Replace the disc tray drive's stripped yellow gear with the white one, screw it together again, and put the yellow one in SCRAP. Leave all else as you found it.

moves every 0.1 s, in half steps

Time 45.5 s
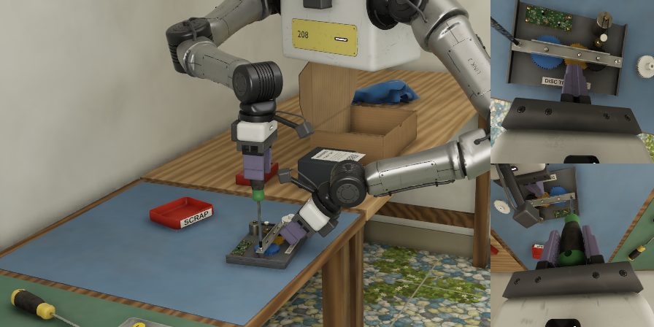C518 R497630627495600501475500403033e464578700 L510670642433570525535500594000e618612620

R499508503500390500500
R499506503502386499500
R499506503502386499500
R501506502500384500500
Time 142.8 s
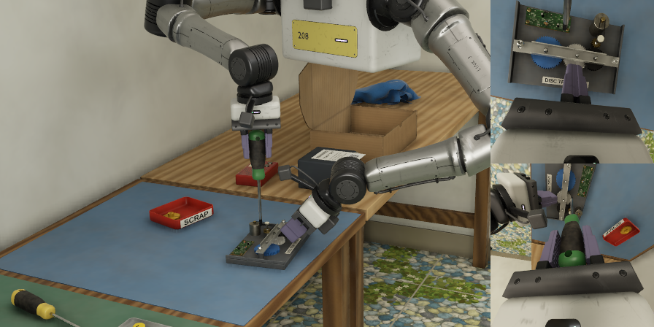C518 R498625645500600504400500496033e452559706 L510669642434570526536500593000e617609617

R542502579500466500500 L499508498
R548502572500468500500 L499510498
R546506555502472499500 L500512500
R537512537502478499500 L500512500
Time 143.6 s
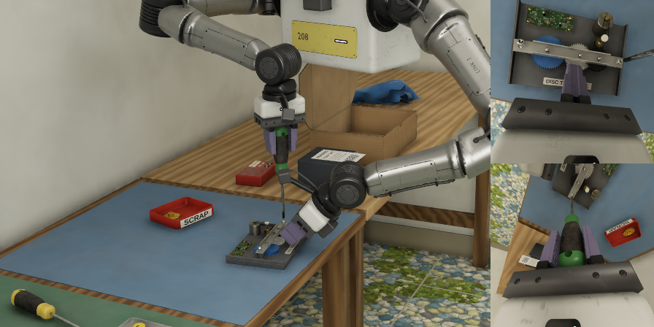C518 R509628660499600504405500470033e449559708 L510670641433570526536500593000e617611618

hold
hold
R501500502
R501504502
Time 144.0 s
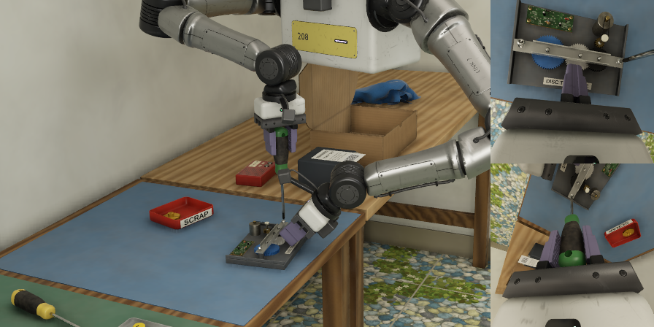C518 R509629660499600504405500469033e450559708 L510670641433570526536500593000e617611618

R500510500
R500514500500508500500
R501510502500546500500
R502510504500588500500
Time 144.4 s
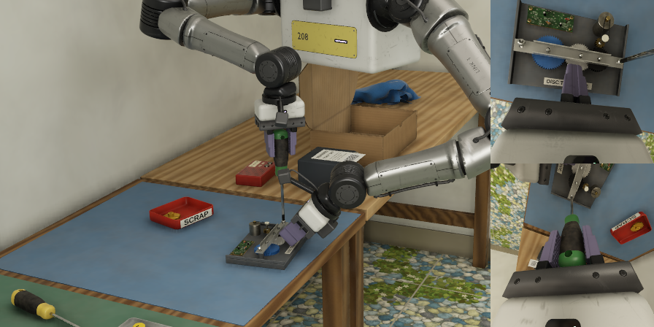C518 R509630660500600505400500491033e450560708 L510670641433570526536500593000e617610618

R502510504500610500500
R502510504500614500500
R502510504500616500500
R502510504500616500500e494500505
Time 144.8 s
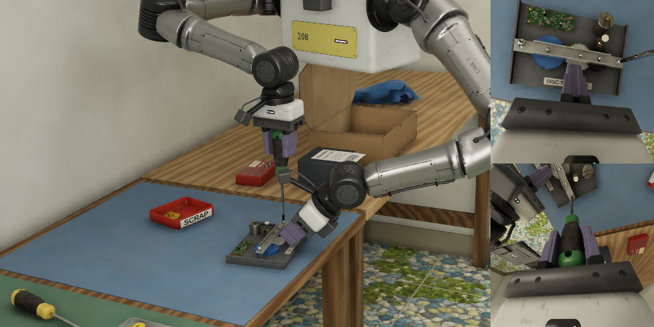C518 R510630660503600503426500567033e448562709 L510670641433570526536500593000e617611618

R502510504500616500500e496502504
R503508501500616500500e494502505
R503508501500614500500e496508504
R501508502500614500500e496510504
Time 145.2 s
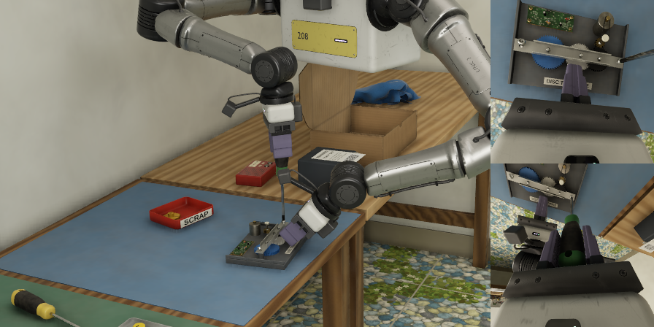C518 R510630660504600500499500600033e448561710 L510670641433570526536500593000e617610618

R501508502500616500500e496508504
R501508502500616500500e500506500
R501508502500616500500
R501508502500614500500
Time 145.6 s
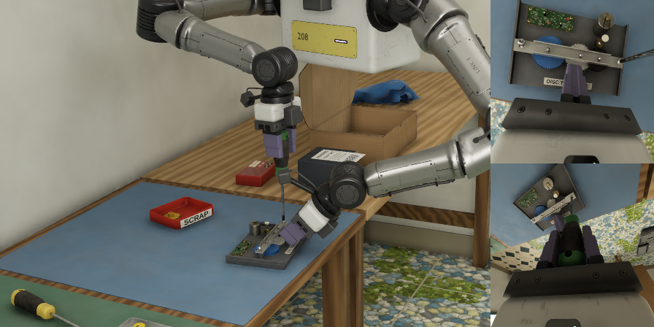C518 R510630659503600497573500568033e447562710 L510670641433570526536500593000e617611618

R501508502500616500500
R501508502500616500500
R499508503500616500500
R499508503499614498500
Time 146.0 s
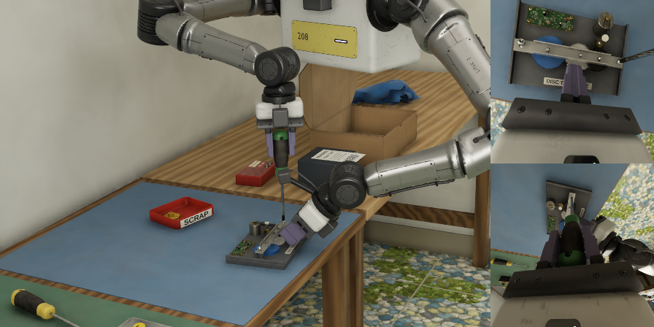C518 R509630659500600496600500491033e447564710 L510670641433570526536500593000e617610618

R499508503499614498500
R501508502500616500500e506508495
R501508502500616500500
R501508502500616500500
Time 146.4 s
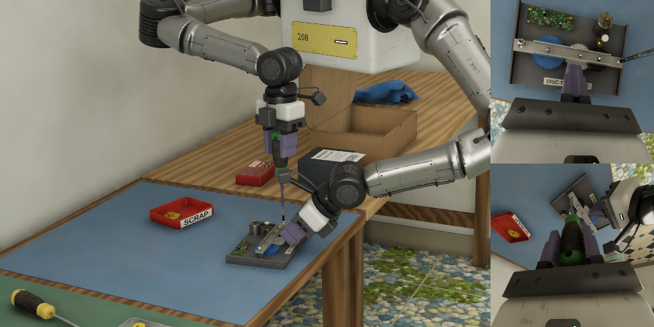C518 R509630659497600498561500421033e448565710 L510670641433570526536500593000e617611618

R500508504500616500500
R500506504500608500500
R501500502500570500500
R501492502500520500500
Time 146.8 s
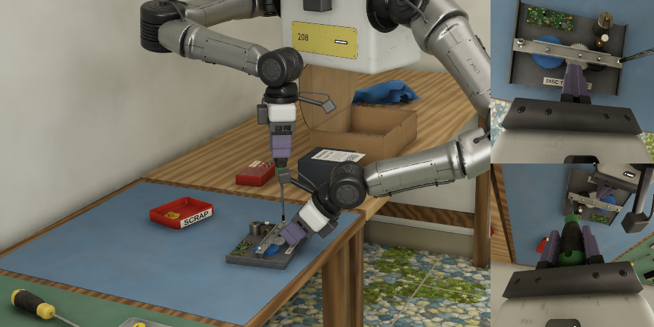C518 R509630660496600500505500400033e448568710 L510670641433570526536500593000e617611618

R501492502500460500500
R501494502500412500500
R500500500500390500500
R502500499500386500500
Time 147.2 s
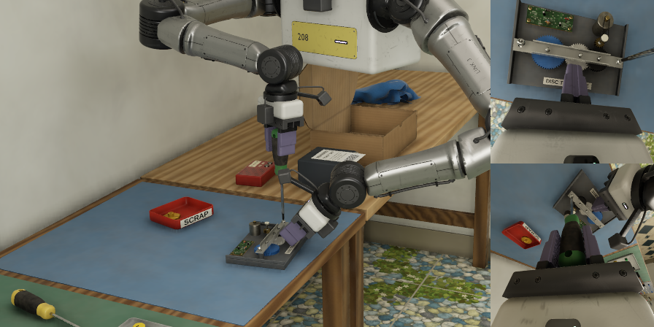C518 R509629659497600498562500421033e448566710 L510670641433570526536500593000e617611618

R503500501500388500500
R501500502500386500500e498482501
R501500502499386498500
R501500502499386498500
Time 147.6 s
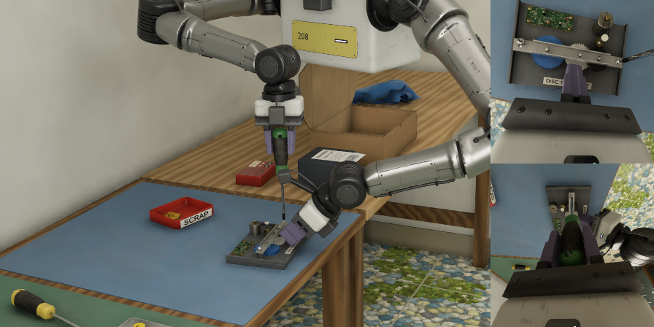C518 R510629660500600496600499492033e447563710 L510670641433570526536500593000e617610618

R501500502500386500500
R501500502500386500500
R503500501500386500500
R501500502500386500500
